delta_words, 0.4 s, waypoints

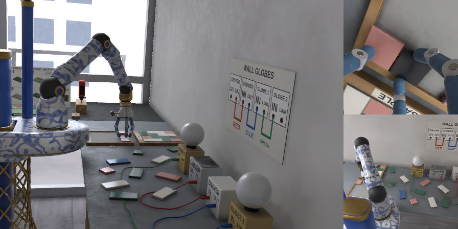R -211 595 2096, 5 98 -18, -25 19 95, 55, tips 0 -46 147, 27 12 150, -28 14 150. Base. Camera 638, 2 22 98, 100 -8 0

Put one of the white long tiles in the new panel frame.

R right 0 open 26t500489500i513510497m488509497 B499500500
